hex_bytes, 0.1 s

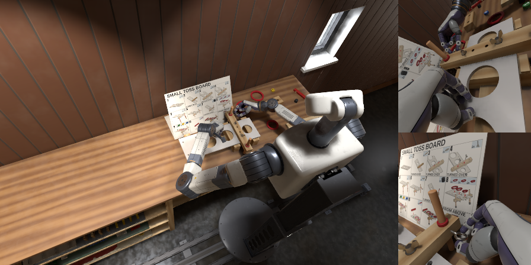R 321 1282 991, -67 65 -36, -60 -19 77, 6, tips 15 32 124, 16 62 126, 6 44 74, -10 40 66, -21 39 60. L 187 1282 826, 7 99 9, -59 11 -80, 13, tips 16 -33 124, 21 -61 126, 4 -61 125, -13 -62 122, -27 -64 109. Base. Camera 1362, 5 84 55, 100 -6 0

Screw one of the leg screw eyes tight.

8037FA8027FE802995FFF7FF8147FF8007E97FB8008008008008007F38007FB7F2800800800800800800B74800800800800800800800800800800800800800800800800800800
